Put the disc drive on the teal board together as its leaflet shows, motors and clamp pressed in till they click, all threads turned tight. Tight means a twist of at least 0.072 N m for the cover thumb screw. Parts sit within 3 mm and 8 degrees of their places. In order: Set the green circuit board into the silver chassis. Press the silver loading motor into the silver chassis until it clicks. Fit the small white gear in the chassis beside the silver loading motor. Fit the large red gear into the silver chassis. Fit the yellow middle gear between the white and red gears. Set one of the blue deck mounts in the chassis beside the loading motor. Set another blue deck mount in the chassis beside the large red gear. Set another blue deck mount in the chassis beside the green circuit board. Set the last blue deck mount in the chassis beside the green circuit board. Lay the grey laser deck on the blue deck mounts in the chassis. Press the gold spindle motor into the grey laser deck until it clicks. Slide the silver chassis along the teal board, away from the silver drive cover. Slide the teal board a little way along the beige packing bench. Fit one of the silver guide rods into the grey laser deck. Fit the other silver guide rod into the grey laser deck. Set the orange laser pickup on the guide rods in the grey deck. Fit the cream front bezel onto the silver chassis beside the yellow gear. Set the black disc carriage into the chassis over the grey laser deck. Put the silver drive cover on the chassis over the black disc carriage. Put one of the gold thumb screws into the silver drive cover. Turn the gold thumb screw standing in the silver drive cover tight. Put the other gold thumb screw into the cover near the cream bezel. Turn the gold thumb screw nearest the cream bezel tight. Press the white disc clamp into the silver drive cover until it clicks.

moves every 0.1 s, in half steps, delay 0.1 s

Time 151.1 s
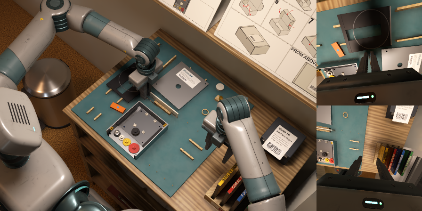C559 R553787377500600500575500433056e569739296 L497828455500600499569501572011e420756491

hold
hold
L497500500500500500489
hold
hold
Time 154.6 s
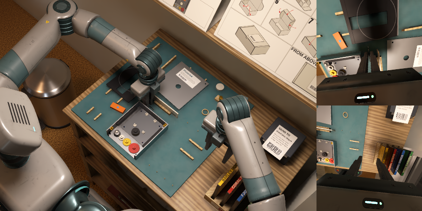C559 R553787377500600500575500433056e569739296 L499828445500600500569500572009e425756488

hold
L497498500502500499491
hold
hold
hold
L497486500
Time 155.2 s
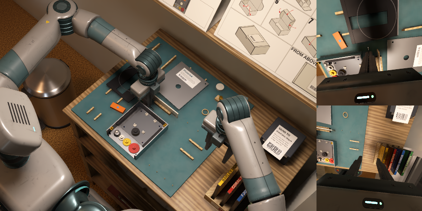C559 R553787377500600500575500433056e569739296 L499828445500600501569499572002e425756488

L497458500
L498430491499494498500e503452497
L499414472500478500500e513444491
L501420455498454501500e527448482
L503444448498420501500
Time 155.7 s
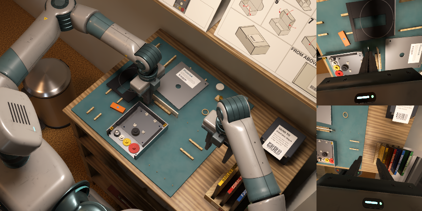C559 R553787377500600500575500433056e569739296 L499817443501600501564499577002e427747487

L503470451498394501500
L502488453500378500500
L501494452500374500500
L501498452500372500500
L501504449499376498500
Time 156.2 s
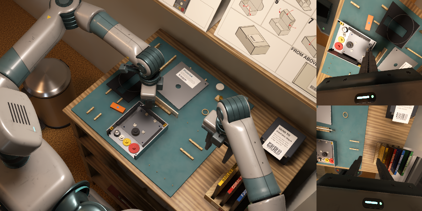C559 R553787377500600500575500433056e569739296 L500811432500600500488500599002e433743483

L502514443499386498500
L502528443499408498500
L501548452500442500500e533522480
L501556467e525524484
L499540483e515520490
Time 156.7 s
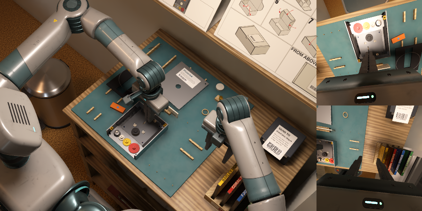C559 R553787377500600500575500433056e569739296 L501817421500600500428500569002e440745479

L498518494
hold
hold
hold
hold
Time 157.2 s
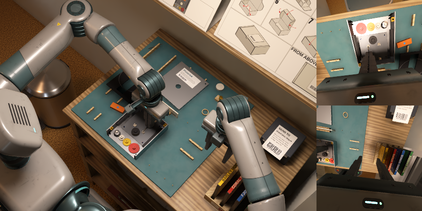C559 R553787377500600500575500433056e569740297 L501821420500600500426500568002e440746479

L497502500
L496504498500498500500
L496508498
L497510500
L497510500
L497510500
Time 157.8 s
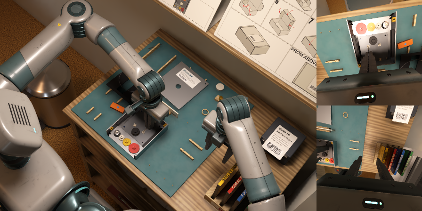C559 R553787377500600500575500433056e569740296 L501823420500600500426500567002e440748479

hold
hold
hold
hold
L497498500499500498513
hold
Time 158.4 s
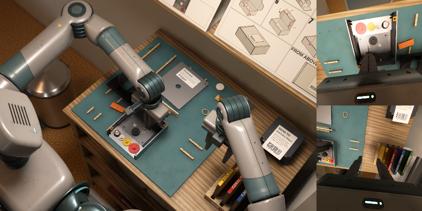C559 R553787377500600500575500433056e569740296 L500824420500600500426500567004e440748479

hold
hold
L498488504
L498462510
L497442531502502499500
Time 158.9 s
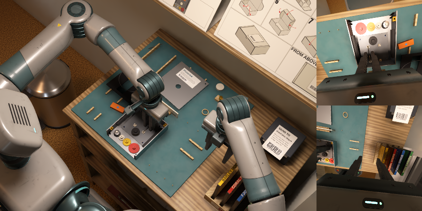C559 R553787377500600500575500433056e569740296 L500822420500600499426500567015e439747479

L497442571502504499500
L494462607500508500500
L493484631500514500500
L494498639500518500500
L494506639500520500500
